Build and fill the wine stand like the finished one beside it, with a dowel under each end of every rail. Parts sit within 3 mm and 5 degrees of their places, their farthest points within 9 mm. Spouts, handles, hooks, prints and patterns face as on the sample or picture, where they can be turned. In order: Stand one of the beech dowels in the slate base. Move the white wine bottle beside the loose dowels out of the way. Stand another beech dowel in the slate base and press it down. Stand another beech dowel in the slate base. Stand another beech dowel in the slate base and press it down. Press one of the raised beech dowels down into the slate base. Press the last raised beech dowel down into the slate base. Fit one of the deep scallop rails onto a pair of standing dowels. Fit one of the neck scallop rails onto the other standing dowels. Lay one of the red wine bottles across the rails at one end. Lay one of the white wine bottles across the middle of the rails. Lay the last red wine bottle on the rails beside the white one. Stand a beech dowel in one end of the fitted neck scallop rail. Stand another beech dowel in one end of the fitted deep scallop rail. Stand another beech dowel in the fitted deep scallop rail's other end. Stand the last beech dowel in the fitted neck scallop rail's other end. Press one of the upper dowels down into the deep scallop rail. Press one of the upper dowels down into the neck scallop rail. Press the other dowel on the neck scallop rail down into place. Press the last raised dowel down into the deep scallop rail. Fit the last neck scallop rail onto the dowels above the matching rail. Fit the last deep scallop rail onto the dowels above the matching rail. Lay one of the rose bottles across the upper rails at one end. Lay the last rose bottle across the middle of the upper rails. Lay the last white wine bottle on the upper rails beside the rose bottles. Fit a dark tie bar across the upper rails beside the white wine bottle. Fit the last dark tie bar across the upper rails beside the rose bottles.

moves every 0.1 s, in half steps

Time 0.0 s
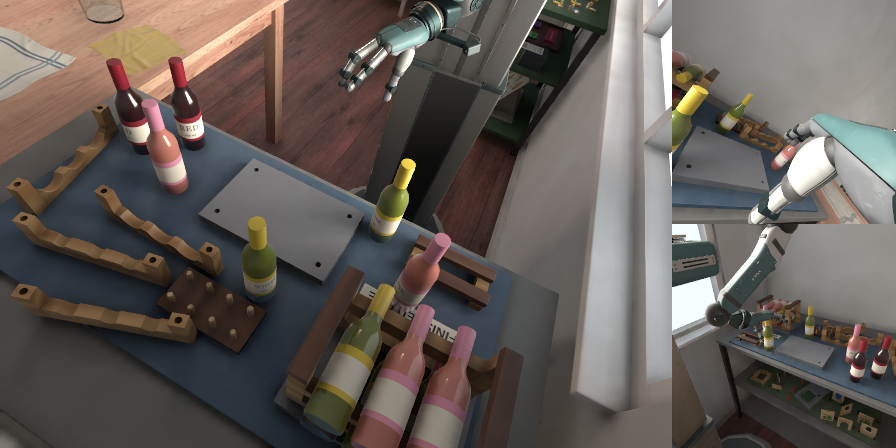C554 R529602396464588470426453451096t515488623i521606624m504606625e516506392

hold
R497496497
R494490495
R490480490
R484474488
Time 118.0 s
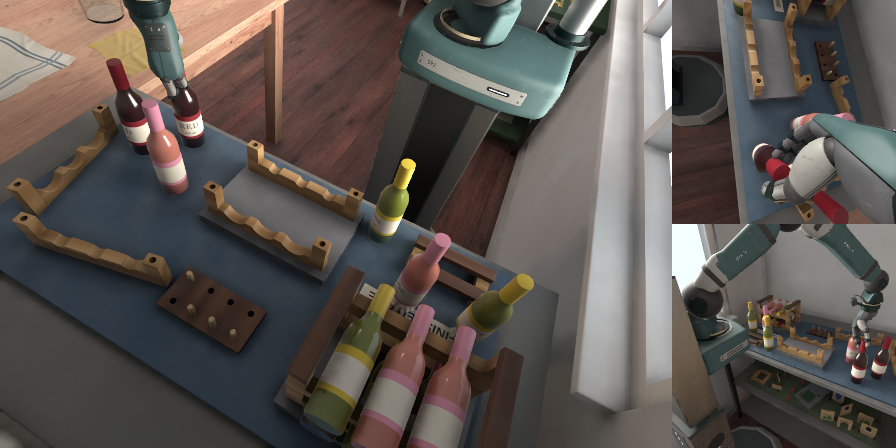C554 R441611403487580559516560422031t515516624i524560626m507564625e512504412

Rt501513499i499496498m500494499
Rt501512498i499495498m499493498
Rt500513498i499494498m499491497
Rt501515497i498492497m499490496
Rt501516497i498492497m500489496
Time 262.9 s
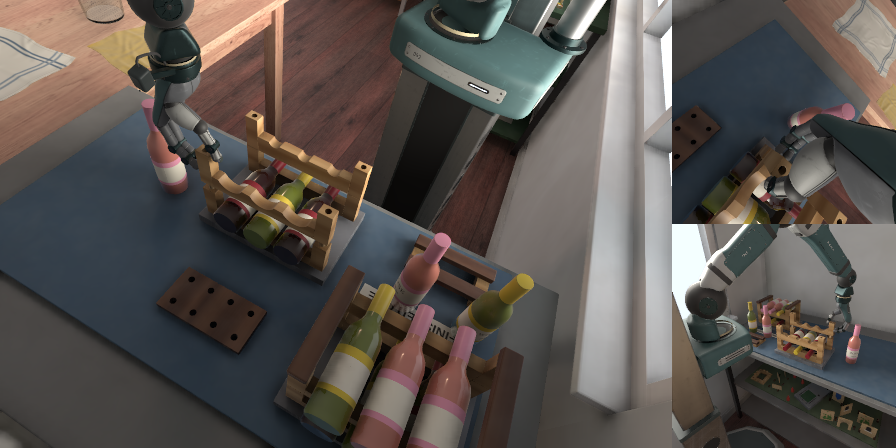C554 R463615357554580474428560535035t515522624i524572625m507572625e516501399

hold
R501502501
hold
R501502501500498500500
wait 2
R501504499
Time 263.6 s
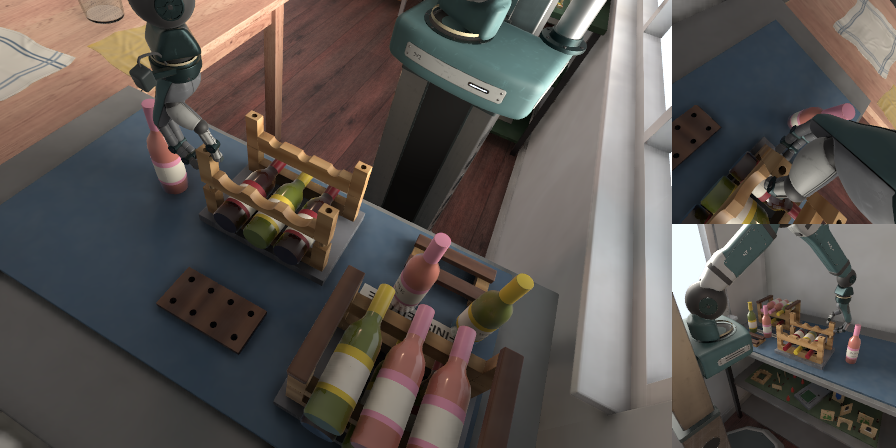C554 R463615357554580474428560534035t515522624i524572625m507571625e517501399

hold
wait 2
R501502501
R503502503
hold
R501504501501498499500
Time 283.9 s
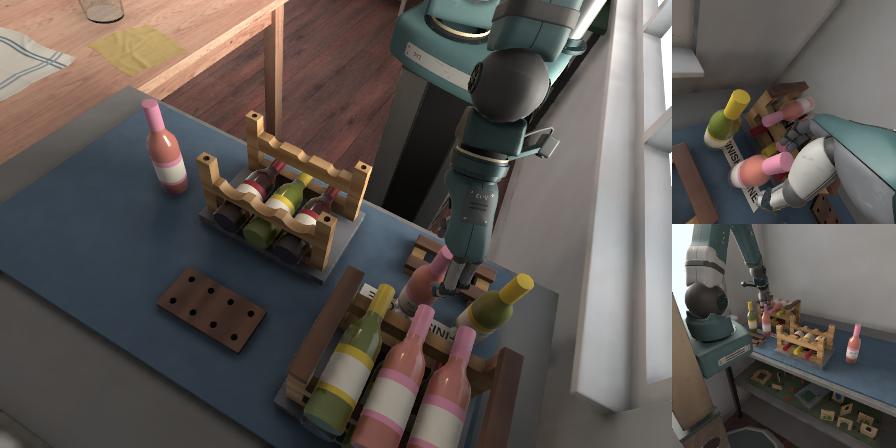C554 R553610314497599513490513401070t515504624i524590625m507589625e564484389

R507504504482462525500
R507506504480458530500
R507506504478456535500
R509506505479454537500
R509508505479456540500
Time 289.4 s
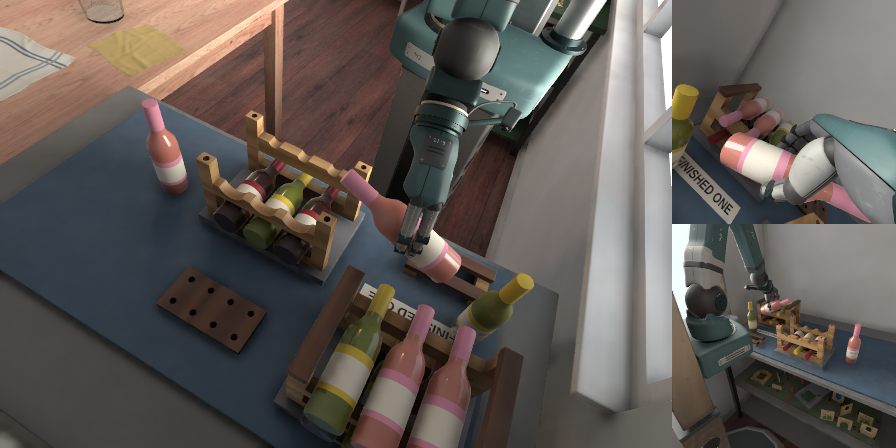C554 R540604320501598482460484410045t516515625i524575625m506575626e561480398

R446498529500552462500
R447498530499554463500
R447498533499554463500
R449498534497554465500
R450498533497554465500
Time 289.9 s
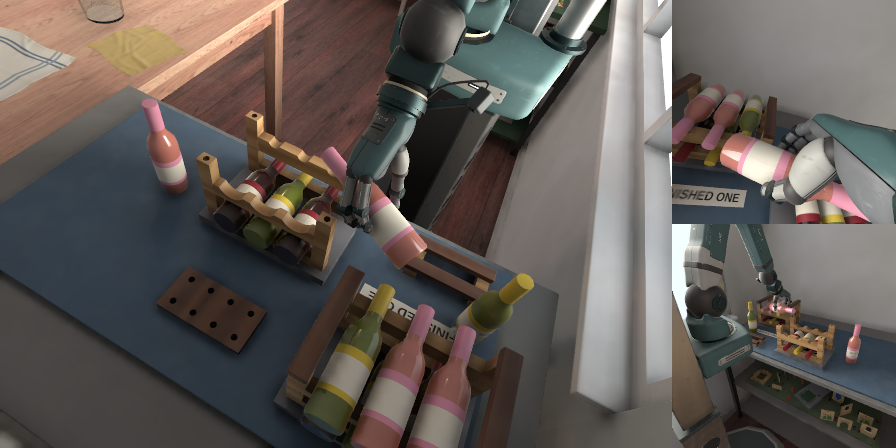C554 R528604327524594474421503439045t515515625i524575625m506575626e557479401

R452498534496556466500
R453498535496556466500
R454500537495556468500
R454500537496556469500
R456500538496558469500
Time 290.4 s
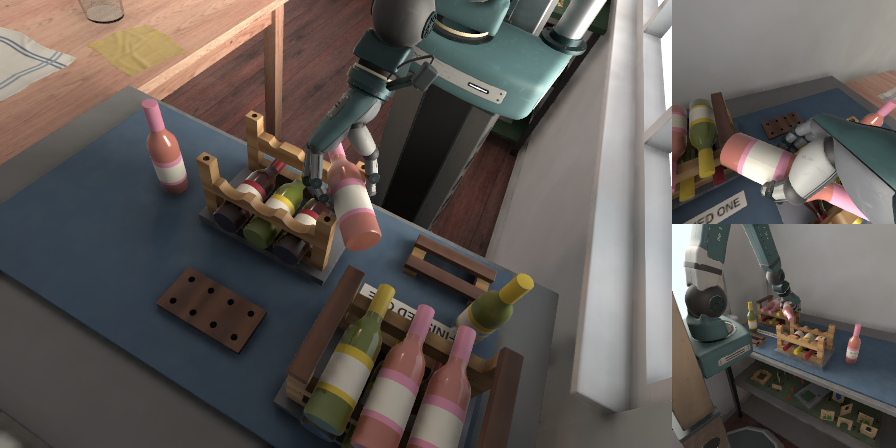C554 R517603335533584456405528483045t515515625i524575625m506575626e554478405

R459500538495558470500
R462500541495558470500
R463504542496558472500
R463522542495558473500
R467542538495554476500
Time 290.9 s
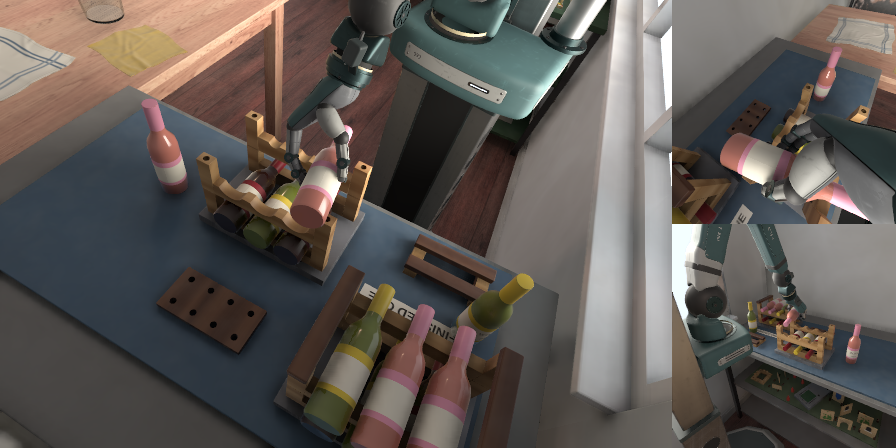C554 R508606344525573437419551528045t515515625i524575625m506575626e551479407

R475558526497538483500
R486564515500520492500
R495554509
R497536506
R499516504
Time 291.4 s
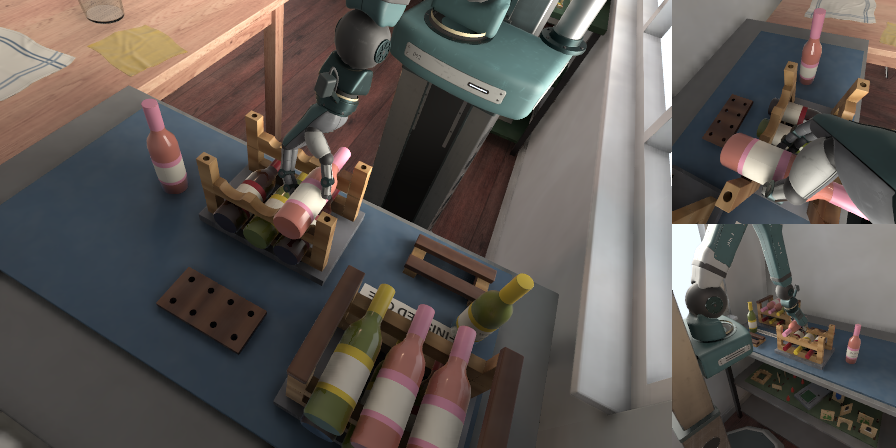C554 R506619347520572433426556538045t515515625i524575625m506575626e541485398

hold
hold
hold
R500502500499500501500
R501506501496502502500
R501510501496502502500
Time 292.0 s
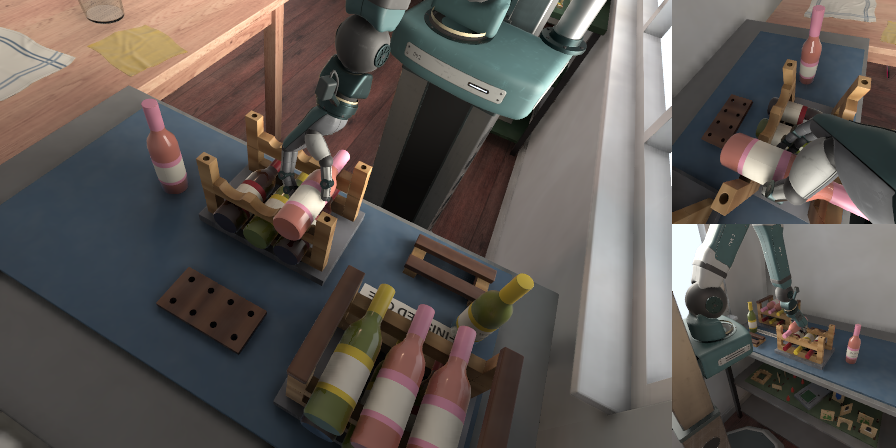C554 R505621347519571432426556538045t515515625i524575625m506575626e540486397

R501510501
R500506500499500501500
R500500500t503531493m500485495
hold
hold
R500500500t501516498i499493499m500492498
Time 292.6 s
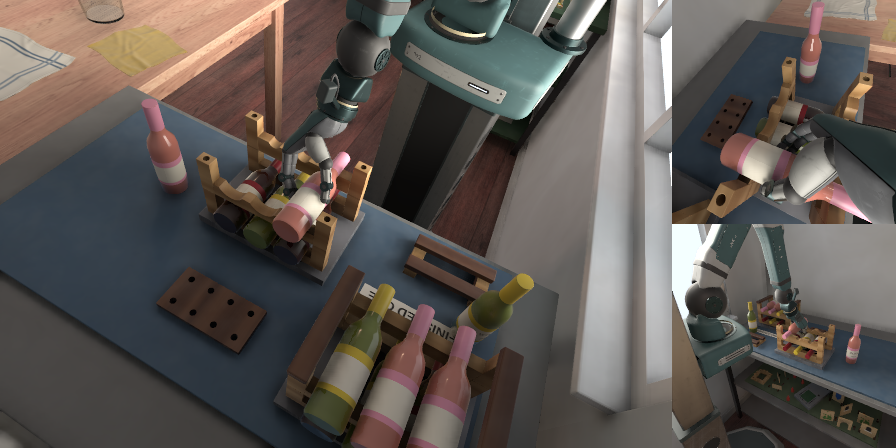C554 R505622347519570431426556537045t516515625i524575625m506575625e539487396

Rt499500500i500501500m499500500
Rt500498500i500502500m500502500
Rt500497500i500504500m500504500
Rt500495500i500508500m500508500
Ri500506500
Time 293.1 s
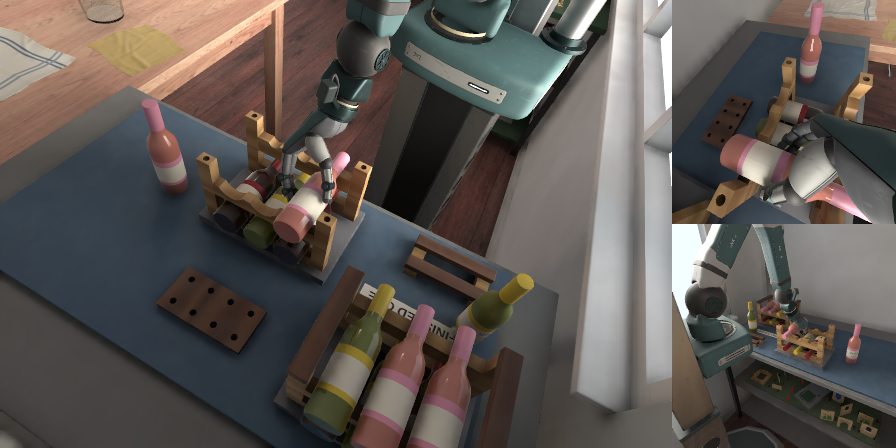C554 R505622347518570431426556537057t515510625i524581625m506581626e539487396

Rt500499500m500504500
hold
hold
Rt500501500
hold
hold
R500498500
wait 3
R497492509500502500500
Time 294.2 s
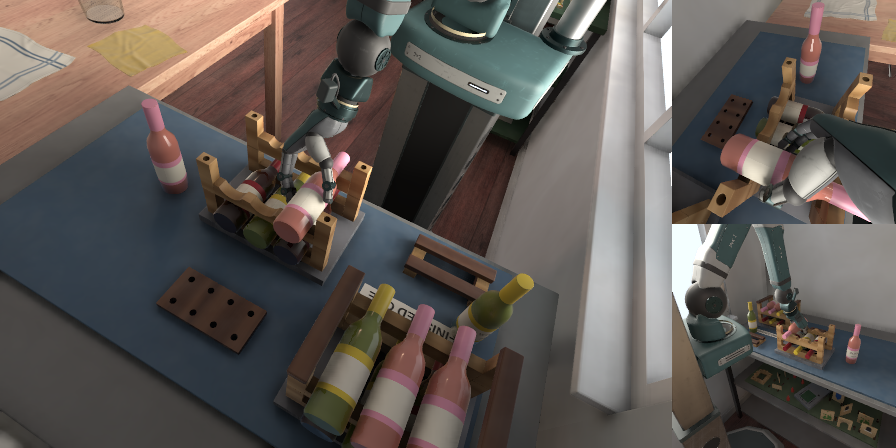C554 R505622347519570431426556537059t515510625i524583625m506583626e539487396

R495480520500504500500
R487466532501508499500
R476458538503512497500t500504500i500495500m500495500
R447458530505518494500
R420462518508522488500i500496500
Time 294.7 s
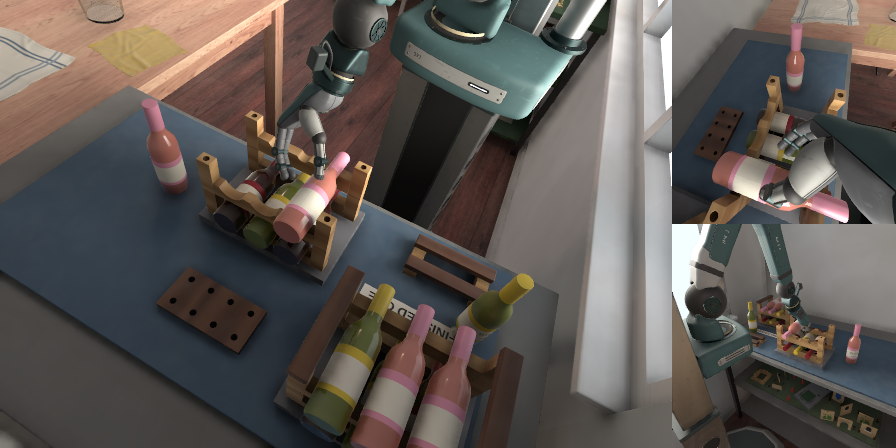C554 R500614354514571431430557544053t515512625i524579625m506580626e543482405

R403464513511524486500t500501500i500499500
R399464515511522486500t500506499i500497500m500496499
R400462522509522484500t500502500i500498500m500498500
R399464526509524484500t500508499i500496500m500496499
R398464530508522486500t500499500i500502500m500502500
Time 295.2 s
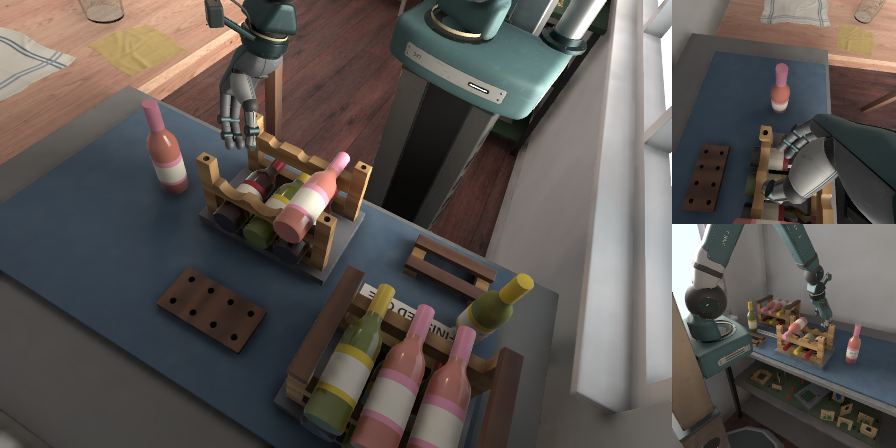C554 R475604358510575435450560562044t515517624i524576625m506576625e537483408

R401466533508522486500i500502500
R404466538508522486500
R405468543507522484500
R408470545507520484500
R414474545505520486500
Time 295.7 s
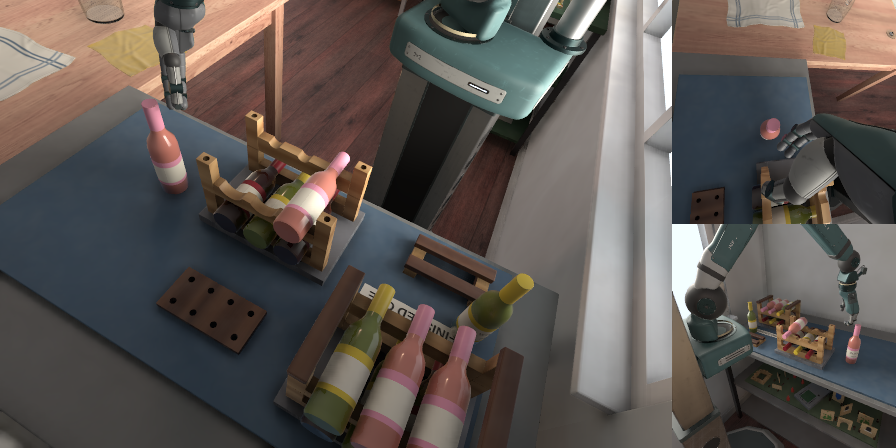C554 R450596368509578439471561574048t515516624i524578625m506578625e525489410

R426492541505518486500
R443510532504514487500
R468524517504508490500
R489526506503504494500
R500518500
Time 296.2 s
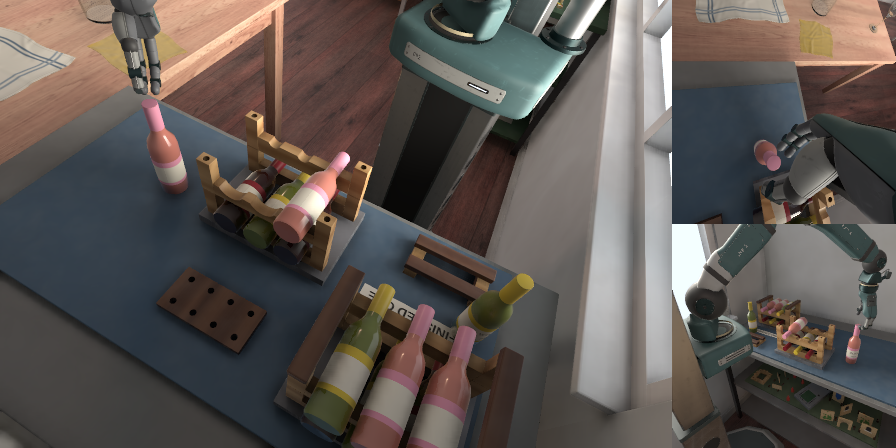C554 R438598375511580441485560579048t515516624i524578625m506578625e514498410

hold
hold
hold
R500512500
R501528499
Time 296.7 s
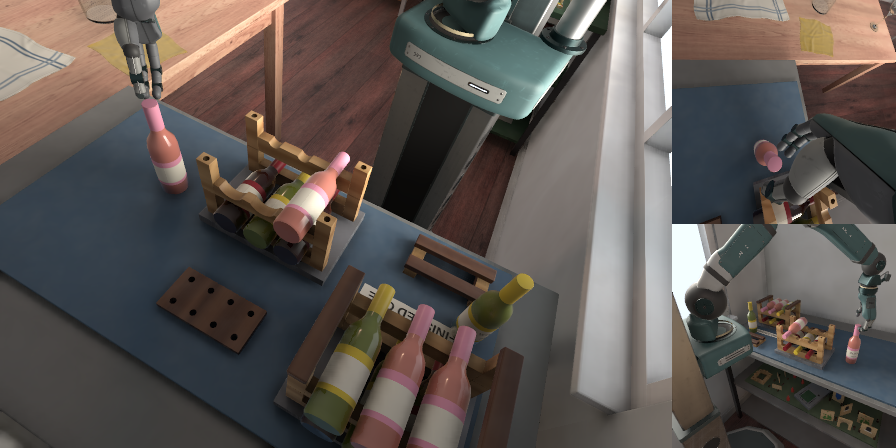C554 R438601375511580441486560579048t515516624i524578625m506578625e514498410

R501544499
R501550499
R501546501
R501534501
R501518501
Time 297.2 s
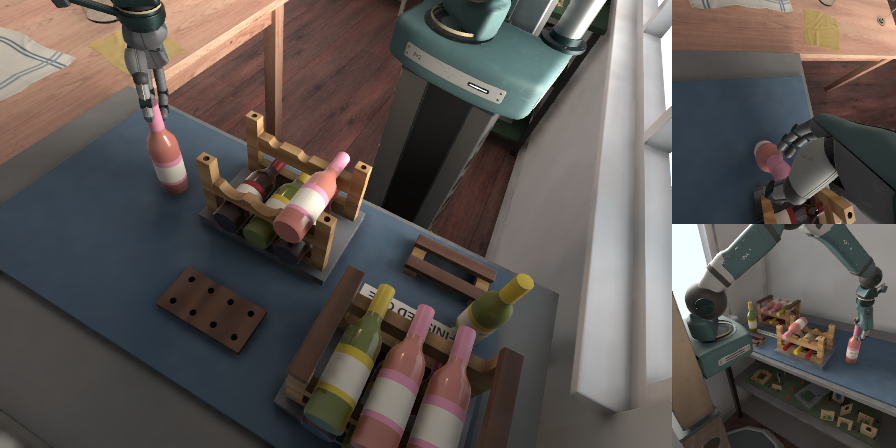C554 R439611374511580441486560579048t515516624i524578625m506578625e510502409

hold
hold
hold
Rt500505500i500495500m500495500
hold
Rt500505500i500495500
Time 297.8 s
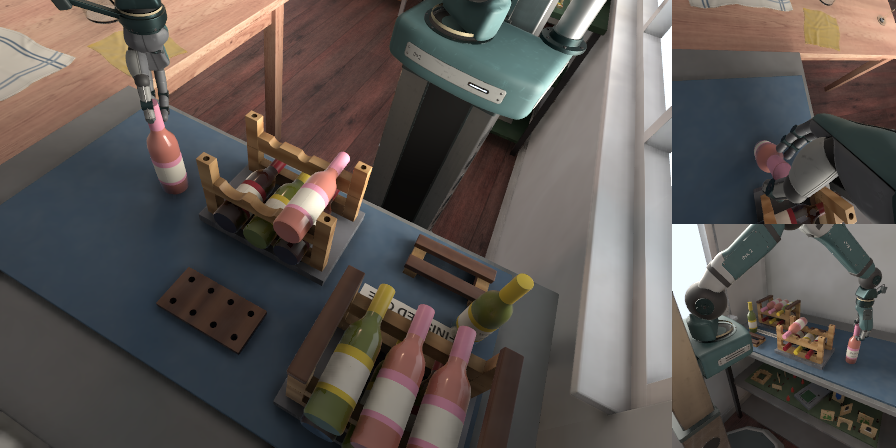C554 R439611374511580441485560579040t515519624i524574625m506574625e510503408

Rt500499500i500495500m500495500
Ri500495500
Ri500495500m500495500
Ri500495500m500495500
R500500500i500495500m500495500
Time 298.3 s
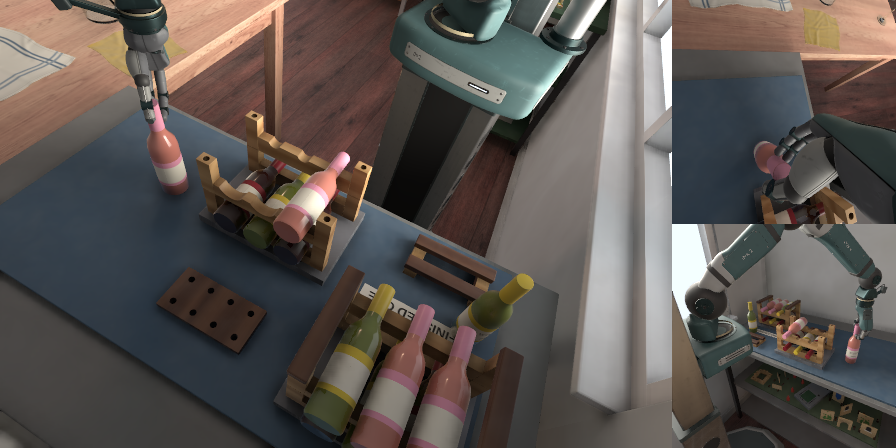C554 R439611374511580441485560579035t515517624i524567625m506567625e510503408

Ri500495500m500495500
Ri500495500m500495500
Rm500501500
Rt500510499i499497499m500497499
Rt501519497i499494498m500494497
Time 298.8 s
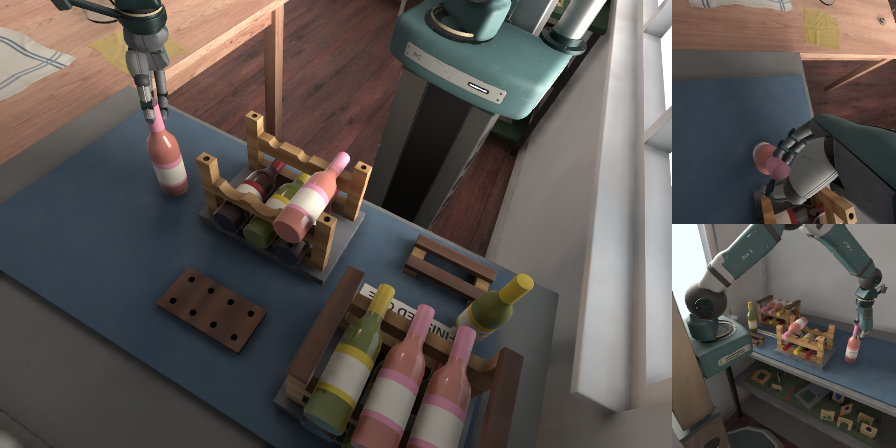C554 R439611374511580441486560579031t515518624i524563626m506565625e510503408

hold
Rt501516497i499492497m500491497
Rt501516497i498490497m500489496
Rt501517497i498489497m500488496
Rt501519496i498489496m499487495
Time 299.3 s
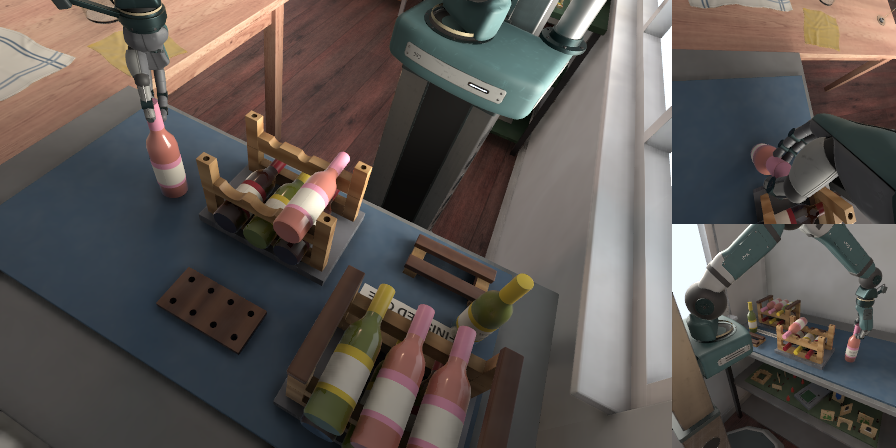C554 R439611375511580441486560579027t516521624i524562626m507565625e510503409

hold
R500496497
R500482497
R499472499500490503500
R499468501497474509500i498487496m500488495
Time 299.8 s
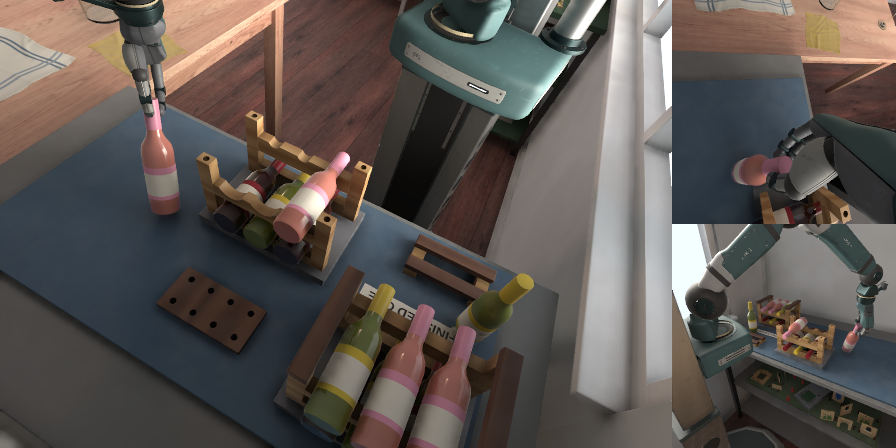C554 R438608374513580441481560578017t516528623i523560624m505559624e511501409

R500472508498458511500t500514497i498487497m500491497
R502476516498444517500
R504484523501436520500
R508488529502434521500t501517495i498490496m500493497
R511494535504432523500
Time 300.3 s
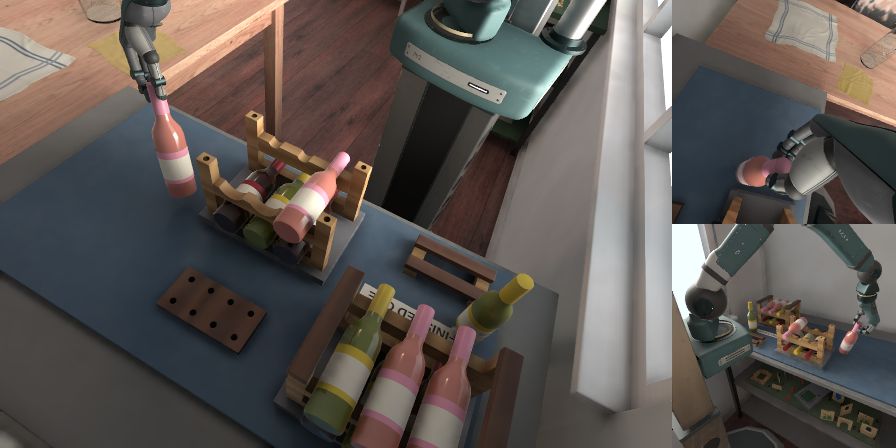C554 R440604380528583452437554556018t515526624i523558625m505559624e515496413

R512498536508432524500
R512500536511432524500
R514500535513434524500
R514500535515436525500
R515502533518436525500
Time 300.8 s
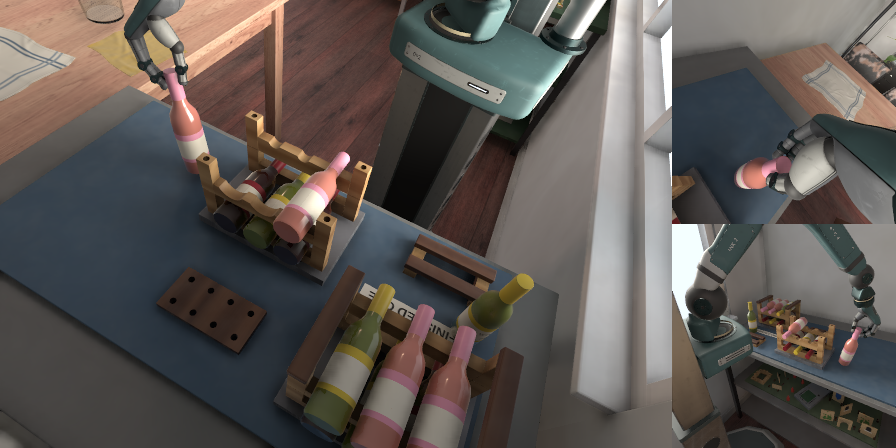C554 R443605391529594480406532512017t515527624i523559625m505559624e521490418

R515502531518440522500
R512502525518448519500
R510506518516460515500
R506510508512470511500
R503514503507482507500
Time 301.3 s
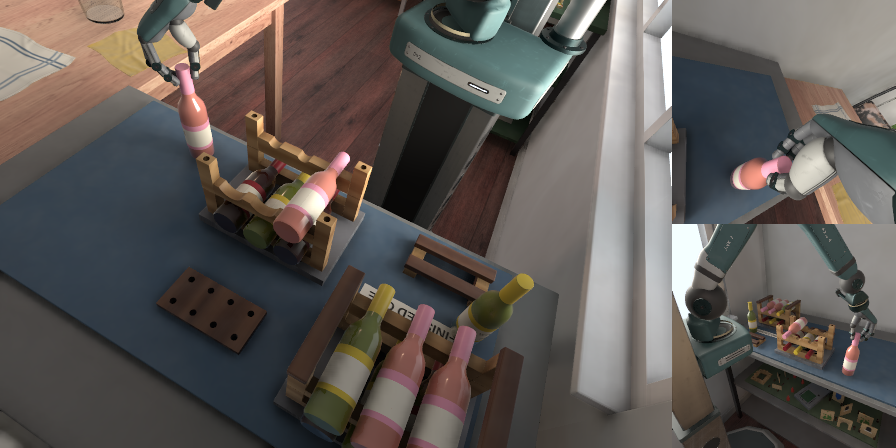C554 R445607397519598503404519479017t515527624i523559625m505559624e524488419

R501518499503492503500
R501514499
hold
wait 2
R500498500
hold
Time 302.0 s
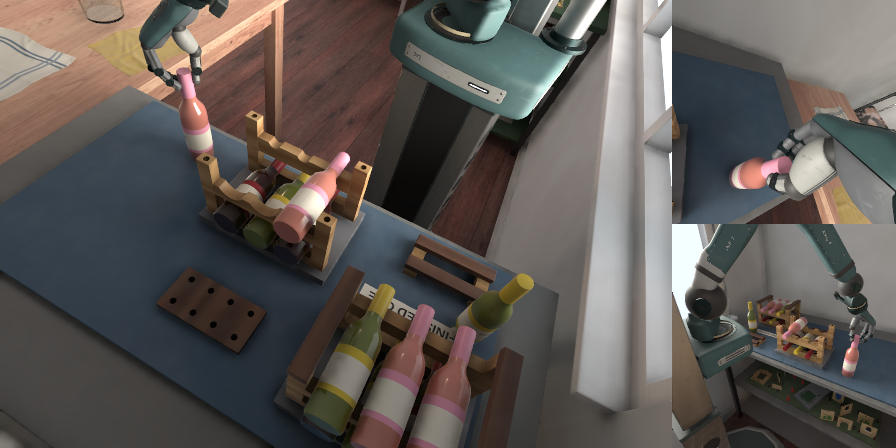C554 R445609397518598504404518478017t515527624i523559625m506559624e523489419

hold
hold
R500498500
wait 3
Rt501515496m500493497
R500502500t500507498i499495498m500497498
R500506500t500499500i500501500m500501500
R501506501t500498500i500503500m500503500
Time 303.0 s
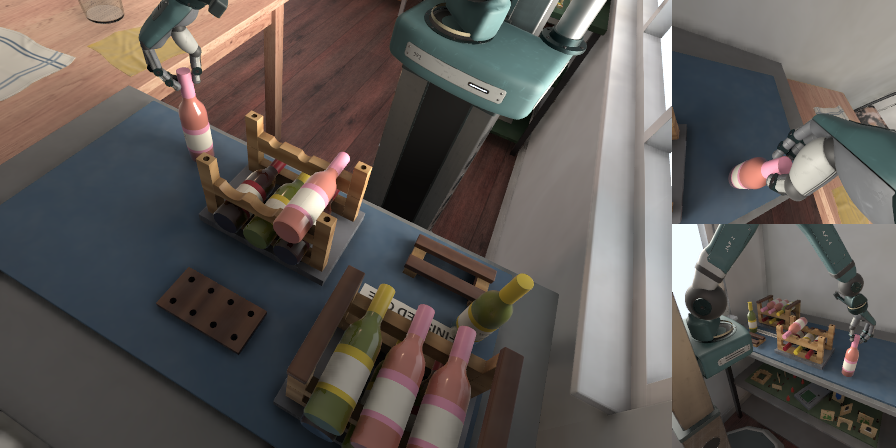C554 R445609397518598504404518478018t514526624i523559625m506559624e522489419

R501506501t500496500i500505500m500505500
Rt501489500i501516500m500515501
Rt501476500i500526500m500524501
Rt501480500i500524500m500524501
Rt500489500m501516500
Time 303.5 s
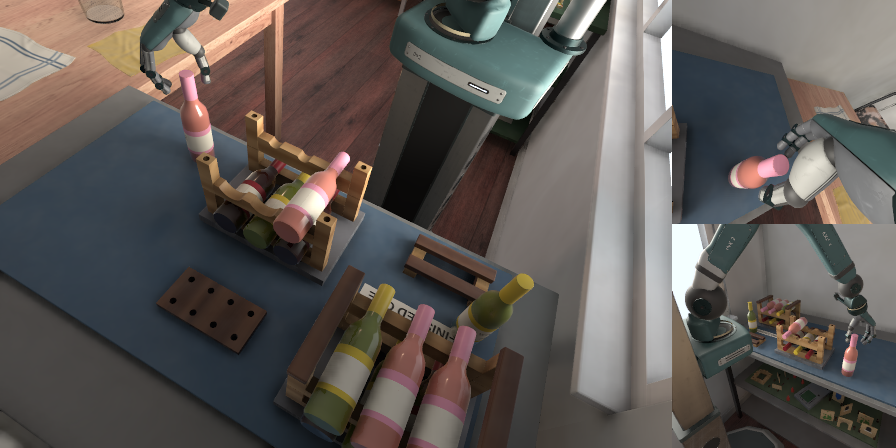C554 R445610397518598504404518478062t515506624i524584625m506582625e522489419

hold
Rt500501500
hold
hold
R501500499503494503500
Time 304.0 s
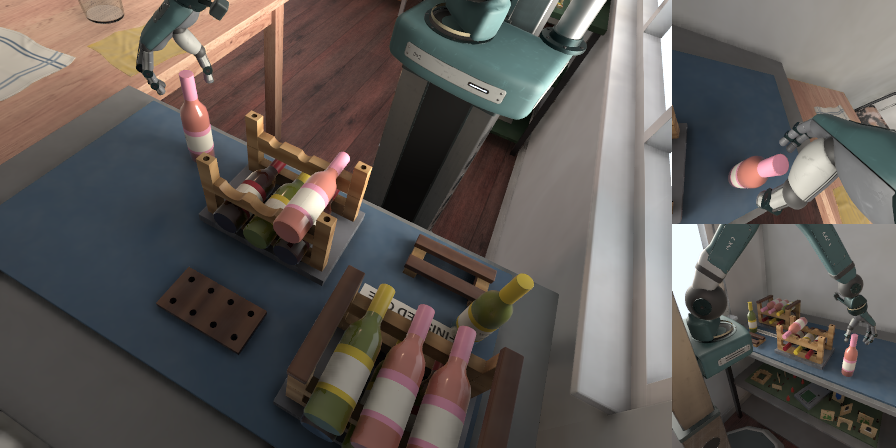C554 R445610397518598504404518478070t515504624i524589625m507589625e522489419

R501500499504488507500
R503502497507480512500
R506502497510472518500
R508504497516462526500
R510504495519454532500
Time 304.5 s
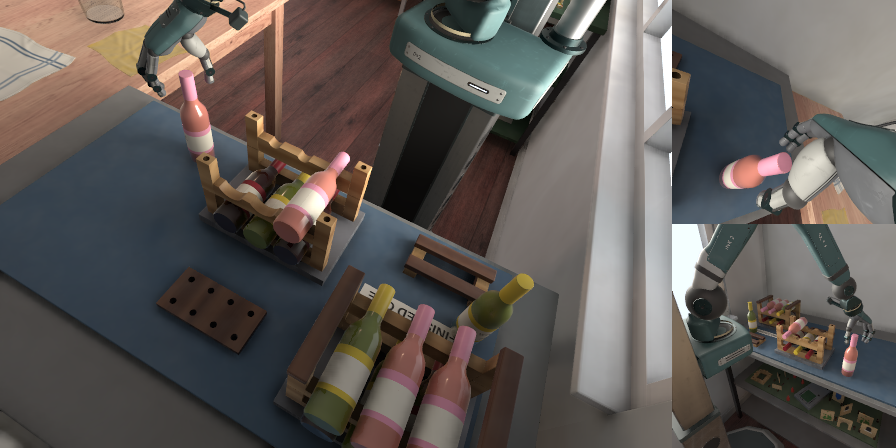C554 R446610397503599514409509459070t515504624i524589625m507589625e524488419

R511506494524452536500
R511508494527452536500
R511508494528454537500
R513510495531456537500
R513518495532458539500
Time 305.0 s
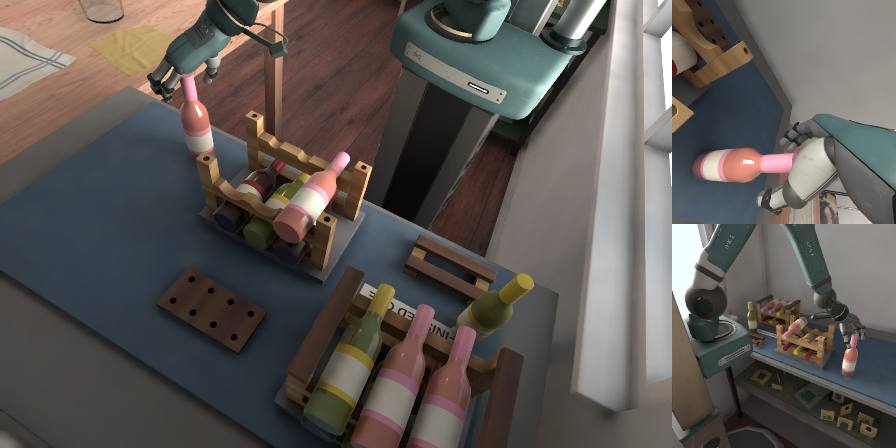C554 R447612396462588530433496426070t515504624i524589625m507589625e525488417

R511530497532460539500
R508550497528468537500
R506570497524476533500
R504580498518482525500
R503578500512488517500
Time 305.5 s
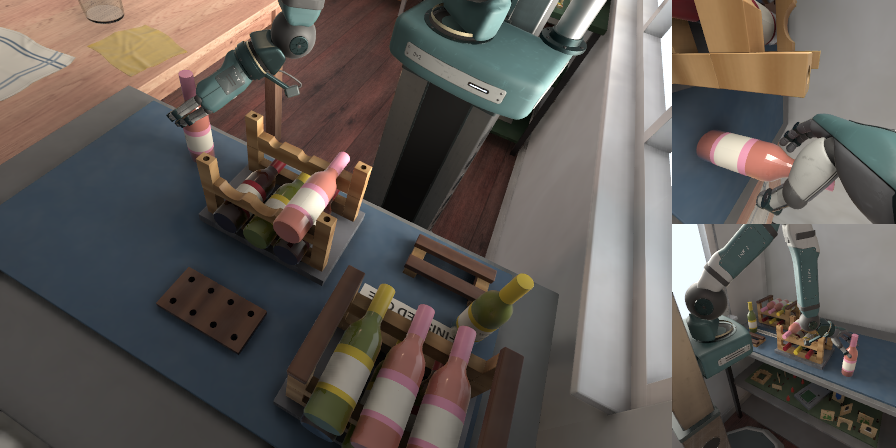C554 R448625396431564534456500410070t515504624i524589625m507589625e511501410

R503564500506494511500
R503546500503496508500
R500528500
hold
hold
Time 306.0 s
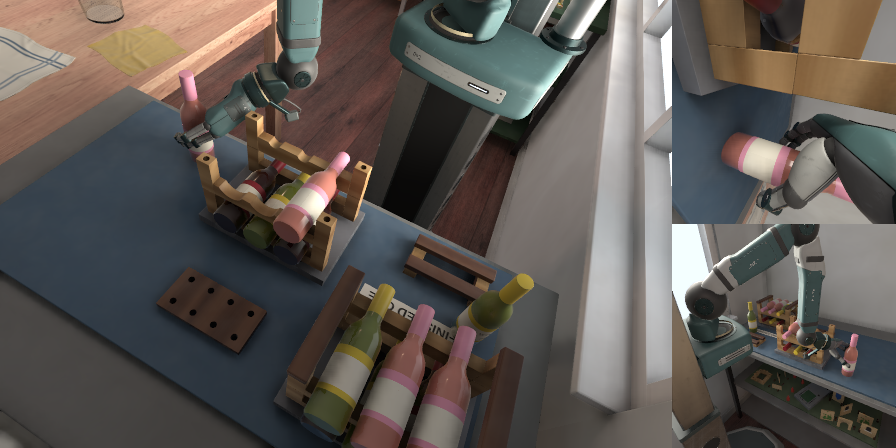C554 R448635396426559533459500409070t515504624i524589625m507589625e502513407

hold
Rt500503500i500498500m500499500
Rt500507500i500494500m500495500
hold
Rt500506500i500494500m500495500
Rt500505500i500495500m500495500
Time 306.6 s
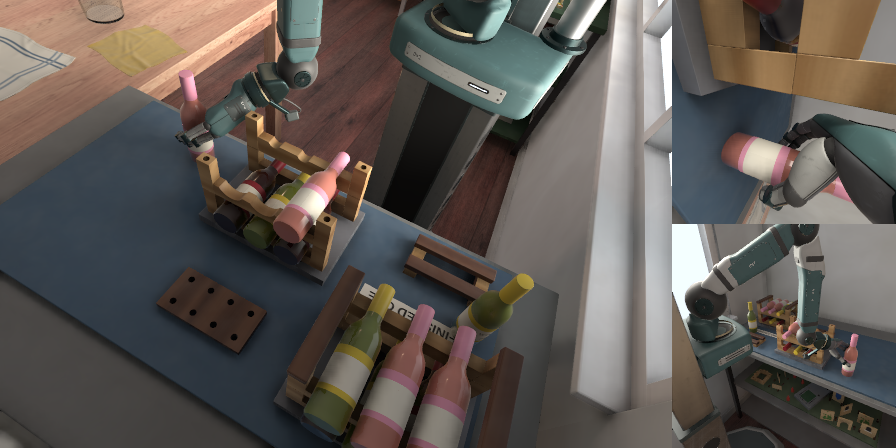C554 R448635396426559533459500409058t515510624i524583625m506584625e503513408

Rt500505500i500495500m500495500
Rt500504500i500495500m500495500
Rt500504500i500495500m500495500
Rt500504500i500501500m500495500
Rt500499500i500501500m500498500
Rt500510499i500494499m500496499
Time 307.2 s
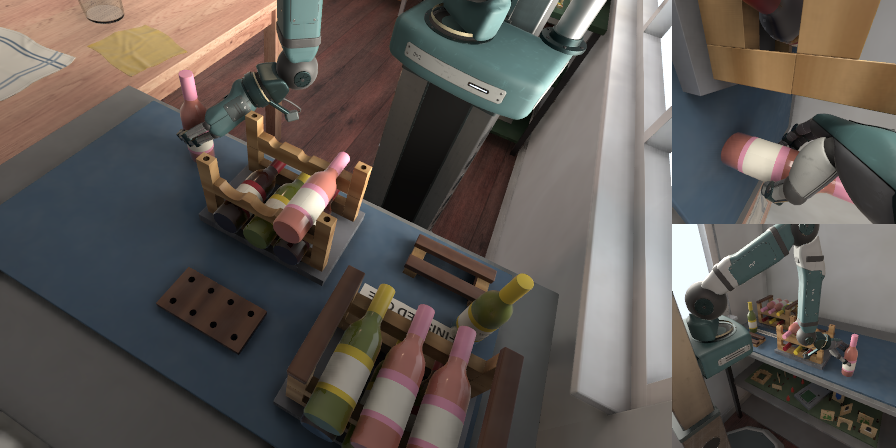C554 R448635396426559533459500409049t515515624i524580625m506578626e503513407

Rt501521496i499488498m500491497
Rt502529493i499485498m499487496
hold
Rt502529493i499485498m499486496
hold
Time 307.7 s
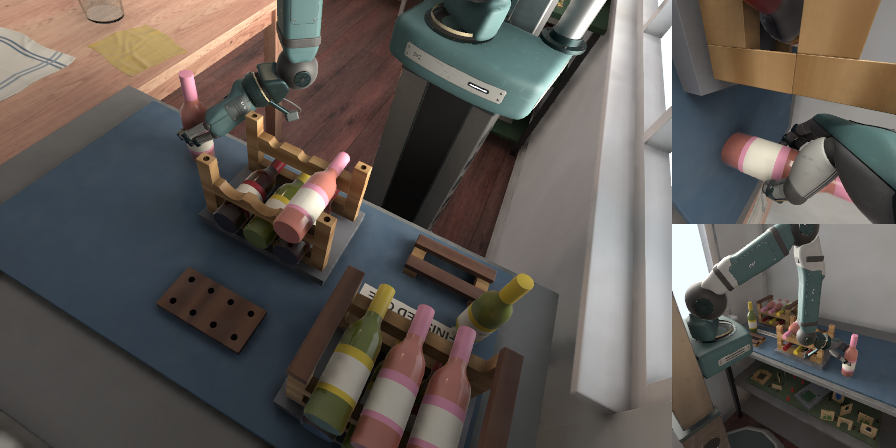C554 R448635396426559533459500409045t515518624i524578625m506577625e503513408

hold
R500498500
R500486500
R500472500497502497500
R500454500487508493500
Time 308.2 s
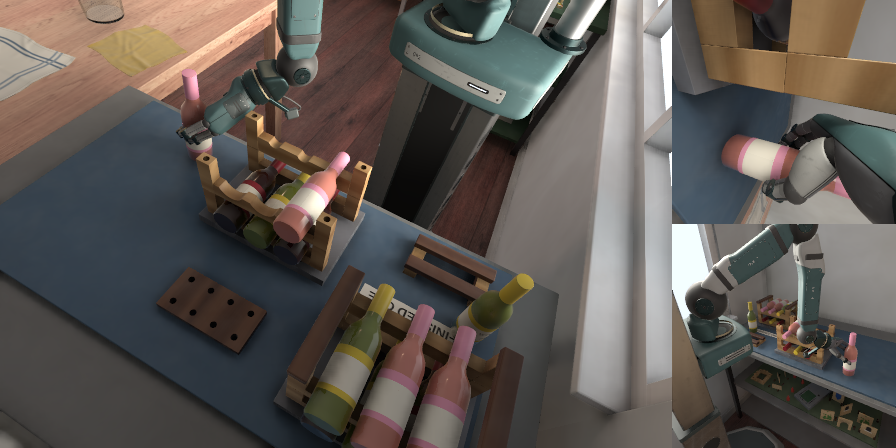C554 R448633396427560533458500409045t515517624i524578625m506576625e504510408

R499436501477516487500
R496418502467524480500
R496406502461530477500
R496400502457534476500
R497398503455536475500
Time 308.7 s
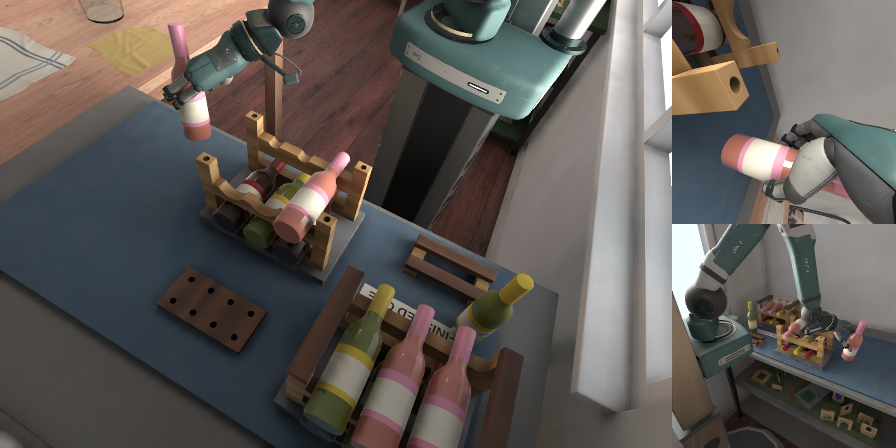C554 R448614395445579527439484423045t515517624i524578625m506576625e521491415

R496400504455538475500
R497404503455540475500
R503416497455540475500
R511432491457538473500
R521454481457538473500
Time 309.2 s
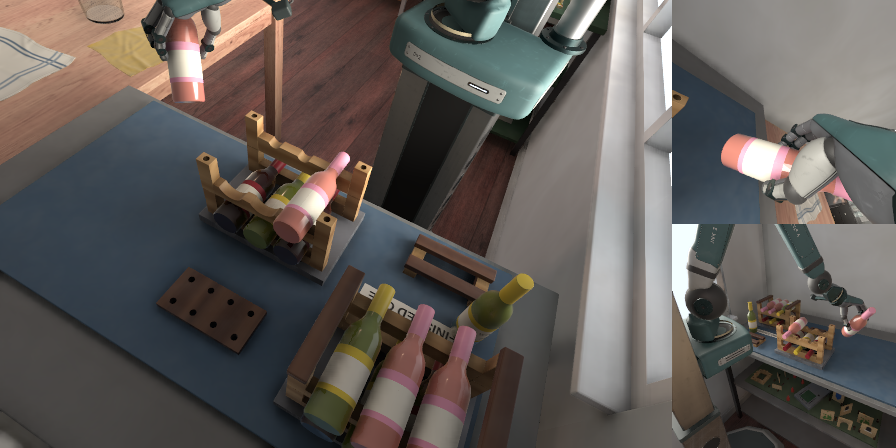C554 R449592394472596506413477457045t515517624i524577625m506576625e541479422

R532474472457538473500
R544502459457536473500
R556524449455536472500
R563538441458534472500
R566546438461532469500
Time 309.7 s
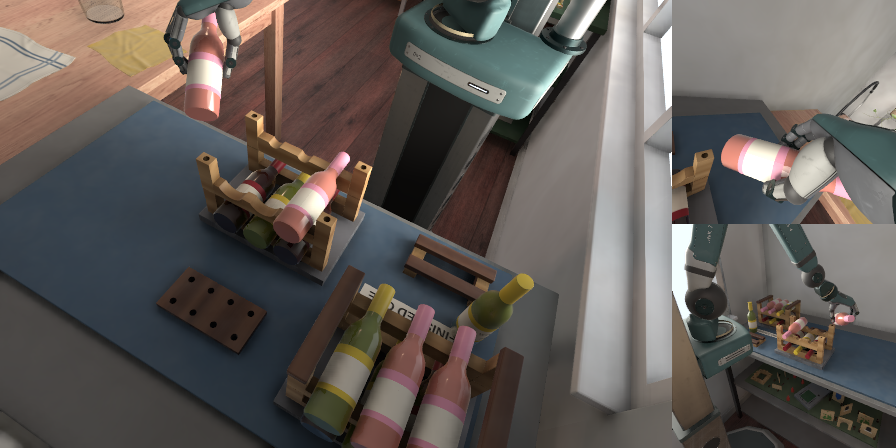C554 R462594382493596474401492494045t515517624i524577625m506576625e545477421

R567548437464532469500
R569550436465532467500
R571548435466532469500
R571550435468532467500
R569550436471532467500
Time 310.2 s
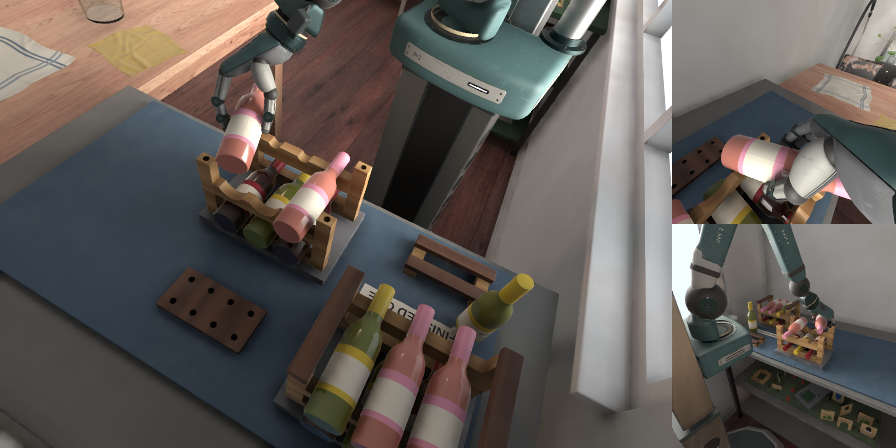C554 R480607366507584446405522521045t514517624i524577625m506576625e540481412

R566550438475532465500t504529493i498485497m500487497
R556548449479530470500
R544544462484528474500
R526536478490522482500
R512526490493516488500
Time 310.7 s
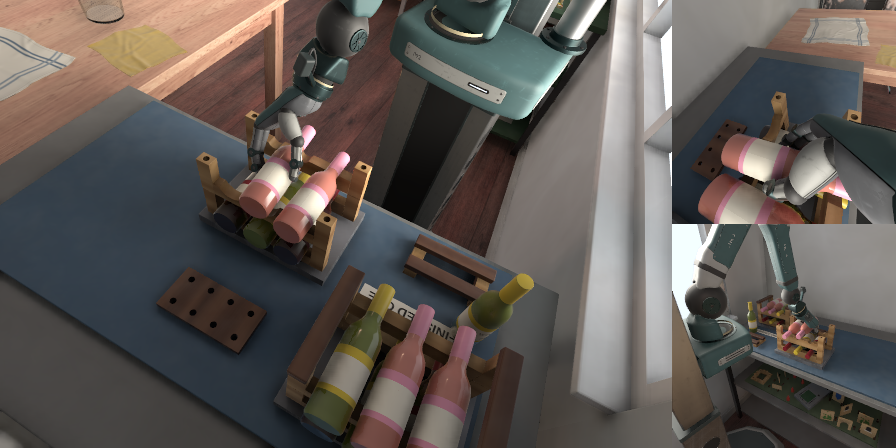C554 R492618354510571431421548538045t514518624i523578625m506577625e536486401

R506514497
hold
R501498501500500500500
hold
R499498501
hold
R501500501499500501500
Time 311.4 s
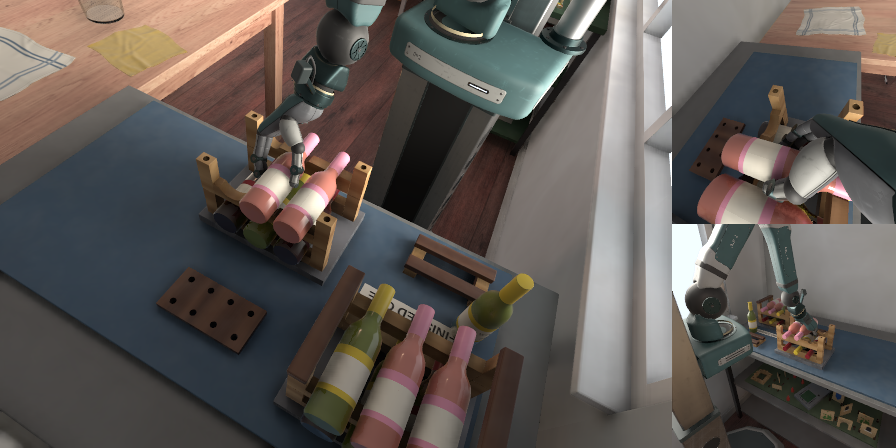C554 R493620353509570429423550540045t515518624i523578625m506577625e534488399

R503504503496502502500
R503508503494504503500
R501510501
R501508501497500503500
R500504503499500501500
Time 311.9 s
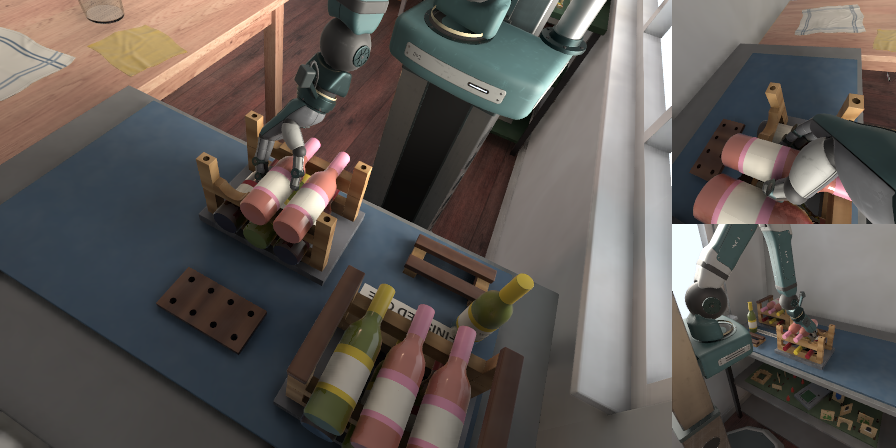C554 R493623353507568427423550539045t515518624i523578625m506577625e532489398

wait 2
R500498500
Rt502515497i499492499m500493498
Rt501500500i500499500m500499500
Rt500498500i500502500m500502500
Rt500496500i500504500m500504500
Rt500493500i500507500m500507500
R500500500t500493500m500506500
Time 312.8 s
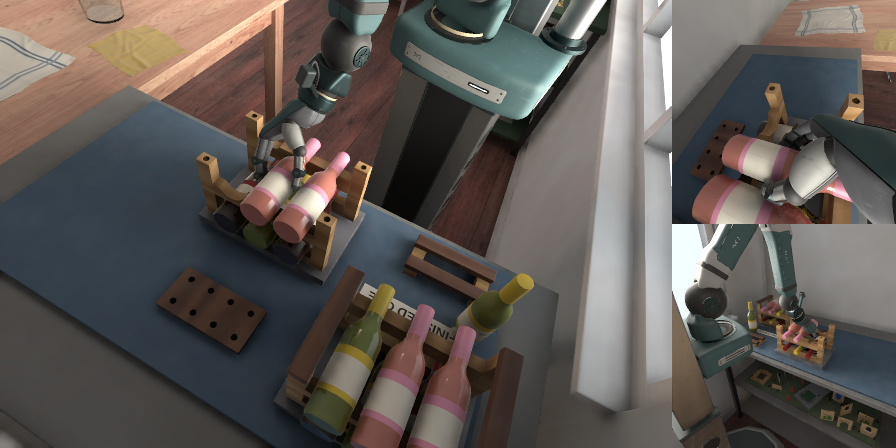C554 R493623354506568427423550539053t515514624i523582625m506581625e532490398

Ri500501500m500503500
hold
hold
Rt500494500
hold
Rt499493500
